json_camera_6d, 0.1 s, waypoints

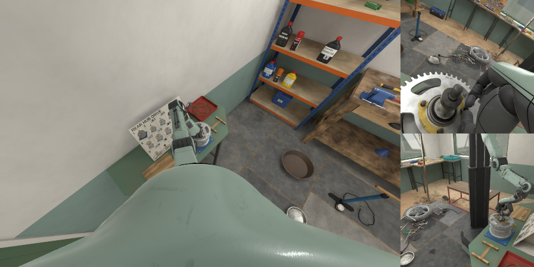R -28 10 995, 11 45 89, 64 64 -41, 1, tips 22 41 129, 25 68 131, 8 54 76, -13 52 67. Base. Head -3 58. Camera 992, 0 -53 -85
{"arm": {"position": [-0.028, 0.010, 0.995], "rotation": [0.757, -0.617, 0.216, 0.644, 0.645, -0.412], "gripper": 0.001, "thumb": [0.022, 0.041, 0.129], "index": [0.025, 0.068, 0.131], "middle": [0.008, 0.054, 0.076], "ring": [-0.013, 0.052, 0.067]}, "base": [0.000, 0.000, 0.000], "head": [-0.055, 1.013]}

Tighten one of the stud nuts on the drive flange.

{"arm": {"position": [-0.028, 0.008, 0.997], "rotation": [0.756, -0.617, 0.217, 0.644, 0.645, -0.411], "gripper": 0.000, "thumb": [0.023, 0.050, 0.125], "index": [0.026, 0.060, 0.127], "middle": [0.008, 0.053, 0.077], "ring": [-0.013, 0.052, 0.068]}, "base": [0.000, 0.000, 0.000], "head": [-0.050, 1.011]}
